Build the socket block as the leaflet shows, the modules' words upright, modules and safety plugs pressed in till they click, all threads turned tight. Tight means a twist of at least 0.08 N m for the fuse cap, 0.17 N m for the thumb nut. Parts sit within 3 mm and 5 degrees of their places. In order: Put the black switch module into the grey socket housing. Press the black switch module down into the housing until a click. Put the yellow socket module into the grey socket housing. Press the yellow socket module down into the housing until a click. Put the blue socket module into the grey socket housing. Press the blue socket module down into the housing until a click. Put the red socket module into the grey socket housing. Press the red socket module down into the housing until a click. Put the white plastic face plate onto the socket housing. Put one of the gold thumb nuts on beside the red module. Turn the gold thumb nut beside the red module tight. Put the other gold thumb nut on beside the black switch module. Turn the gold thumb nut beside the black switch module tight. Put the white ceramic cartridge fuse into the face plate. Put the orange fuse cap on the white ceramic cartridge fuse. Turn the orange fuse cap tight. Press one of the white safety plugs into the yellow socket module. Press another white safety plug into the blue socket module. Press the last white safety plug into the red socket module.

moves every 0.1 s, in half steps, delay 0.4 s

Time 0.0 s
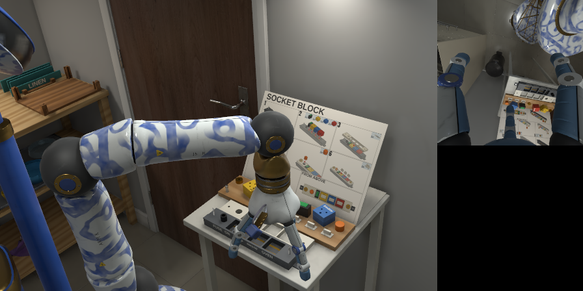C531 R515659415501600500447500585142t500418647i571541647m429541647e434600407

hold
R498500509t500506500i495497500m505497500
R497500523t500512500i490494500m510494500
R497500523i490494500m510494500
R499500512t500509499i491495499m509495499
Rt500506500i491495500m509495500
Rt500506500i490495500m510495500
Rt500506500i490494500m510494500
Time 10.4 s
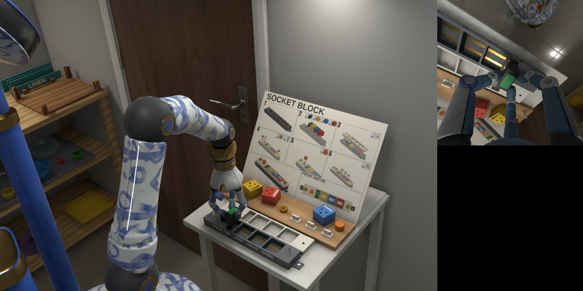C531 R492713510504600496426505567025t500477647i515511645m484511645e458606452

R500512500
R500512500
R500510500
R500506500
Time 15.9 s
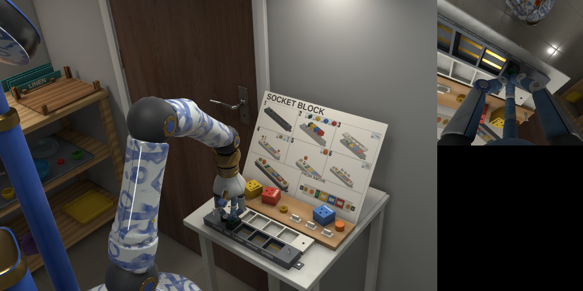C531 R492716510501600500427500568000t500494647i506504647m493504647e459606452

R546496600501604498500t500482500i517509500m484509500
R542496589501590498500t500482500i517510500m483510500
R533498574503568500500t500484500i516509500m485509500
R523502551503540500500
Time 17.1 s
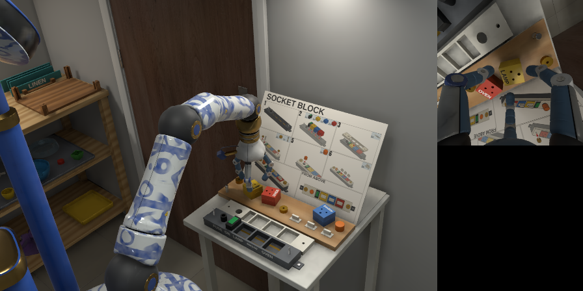C531 R509713546500600500524500597063t500460646i534520647m466520646e469626479

R500516500500502500500
R497530500
R497530500
R500518500
R501508498
hold
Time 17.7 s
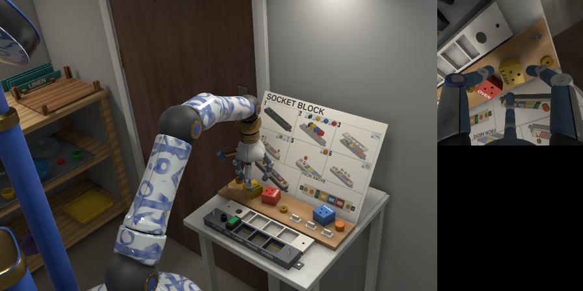C531 R509713546500600501524499597063t500460646i534520647m466520646e469626479

hold
Rt500503500i498499500m502499500
Rt500505500i496498500m504498500
hold
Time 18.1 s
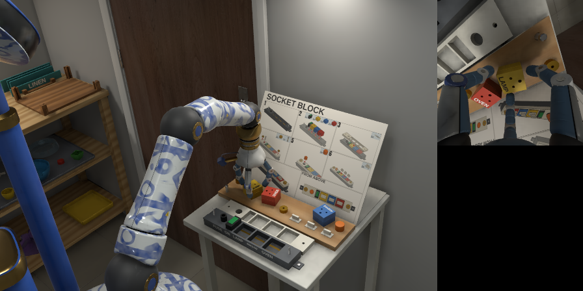C531 R509719546500600500525499597063t500460646i534520647m466520646e469627480

Rt500505500i496497500m504498500
Rt500505500i496497500m503498500
Rt500505500i496497500m503498500
Rt500499500i500501500m503498500
Rt500504499i495497499m504497499
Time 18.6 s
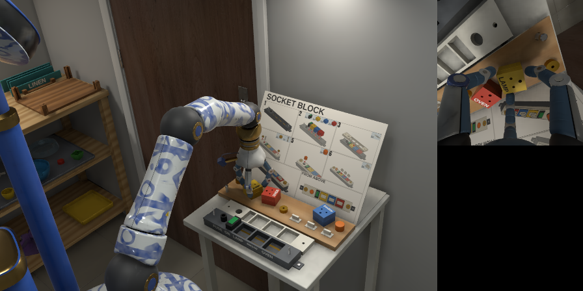C531 R509719546500600501525499597058t500464647i532519647m468519646e469627480

Rt500508497i490494496m509494497
Rt500513496i485491494m513492495
Ri486491495
hold
Ri488491496
hold
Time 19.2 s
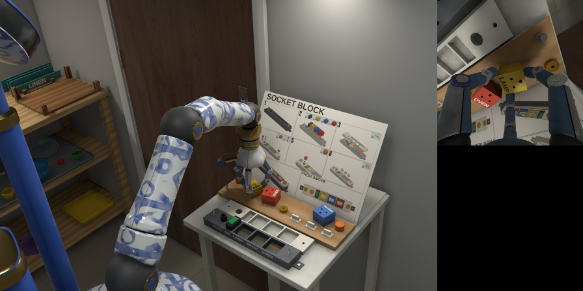C531 R509719546500600501525499597050t500467647i529517647m471517646e469627480

hold
R500482500
R500462497498502499500
R495442483498506499500
R490434464500514500500
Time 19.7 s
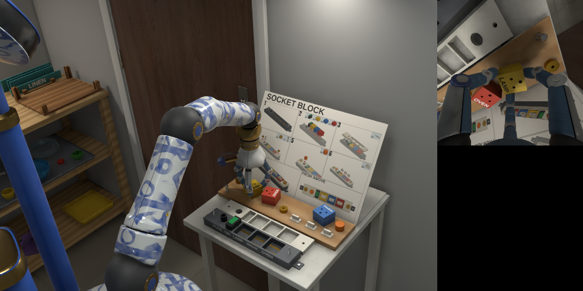C531 R509719546500600501525499597049t500468646i528517646m472516646e469627480

R485452435500546500500
R481480411500578500500
R477502403499596502500
R477508400500600503500
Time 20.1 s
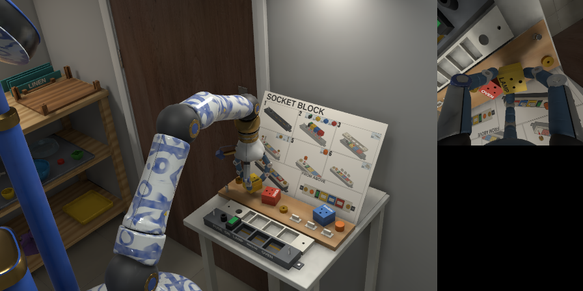C531 R508710544501600500528500596049t500468646i528517646m472516646e468624478

R478512401499600502500
R478512406498594503500
R482512420498574503500
R487512436499550502500
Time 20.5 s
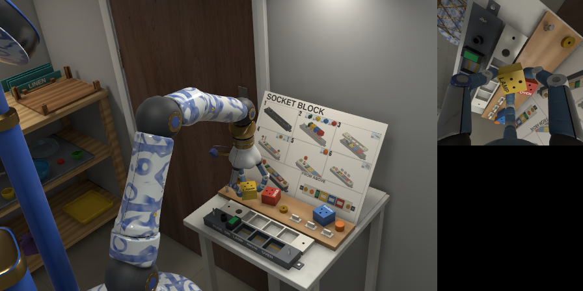C531 R504707525500600501575499566049t500468646i528517646m472516646e460613466

R491510457497526500500
R493508474i488490496
R497508488
R501506496
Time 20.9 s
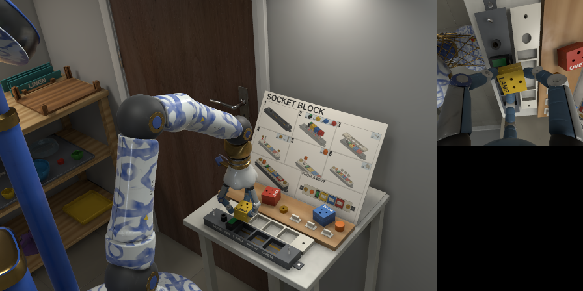C531 R500710507499600502599501512049t500468646i528517646m472516646e454606455

R500504500
hold
hold
hold
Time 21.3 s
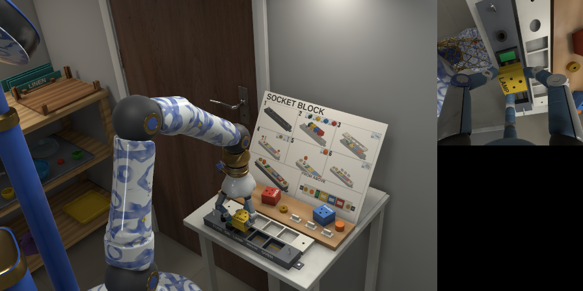C531 R498712502499600501600501505049t500468646i529516646m472517646e453605452

hold
R500506500502502501500
R501510498
R501514498503502500500
R500514500
R498514499500502500500
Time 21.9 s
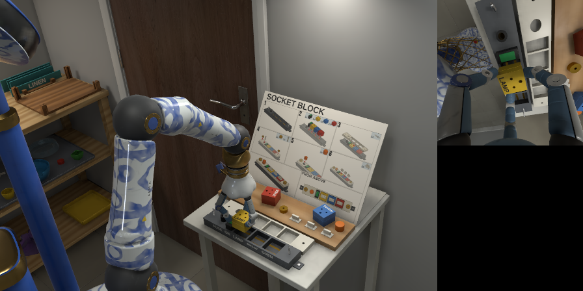C531 R498712502499600500600501505049t500468646i529516646m472517646e453605452

R498512499500502500500
R500512500
R500512500
hold
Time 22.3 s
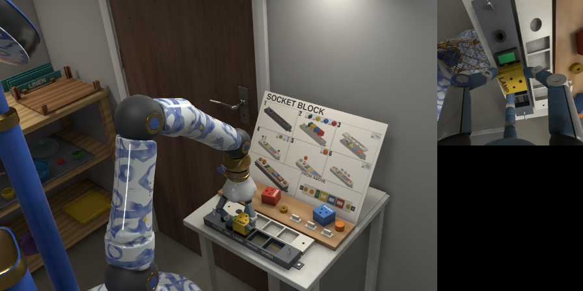C531 R498715502499600502600501504049t500468646i529516646m472517646e453605453

R500504500m511491496
hold
hold
Rt500508498i490493497m508493498
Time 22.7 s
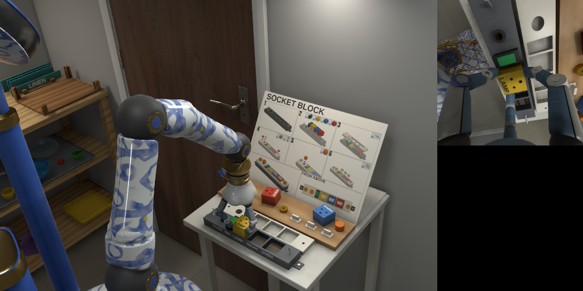C531 R498717502499600502600501503049t500468646i529516646m472517646e454606454

Rt500503499i497497499m503498499
Rt500499500i501500500m500501500
Rt500499500i501501500m499501500
Rt500498500i502501500m499501500
Rt500498500m498500500
hold
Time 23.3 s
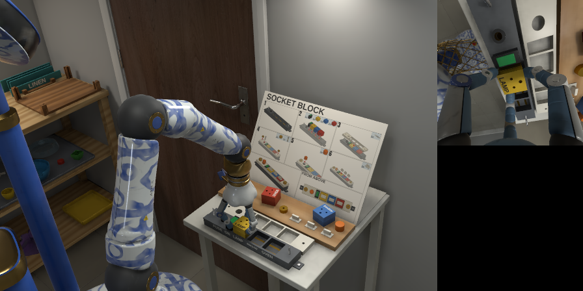C531 R498718502499600502600501503051t500467646i529517647m471517646e454606454

Ri501500500m499500500
R500498500
R500490500t500499500
R502482501
R504478501498500499500m499500500
R510480500497500498500
R507488501497500498500
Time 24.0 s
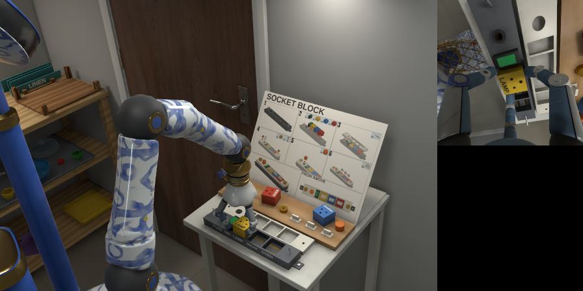C531 R498718502499600502600501503055t500464647i531518647m469518646e454606454

hold
hold
Rt500503500i497499500m502499500
Rt500505500i495498500m504498500
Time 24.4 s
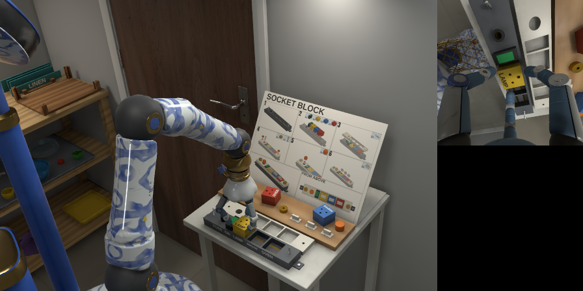C531 R499714502500600501600500503056t500464647i532518647m469518646e453605453

hold
Rt500505500i496497500m503498500
Rt500505500i496497500m503498500
Rt500505500i496497500m503498501
Rt500505500i495498500m503498501
